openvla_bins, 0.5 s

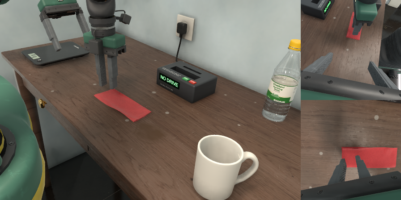R -124 -51 781, 0 88 48, 86 24 -45, 28. L -242 -180 841, 36 93 8, -71 33 -63, 100. Base. Camera 405, 4 -86 -51

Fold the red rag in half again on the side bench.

115 134 146 127 169 150 64 128 128 128 128 128 128 232 128 128 128
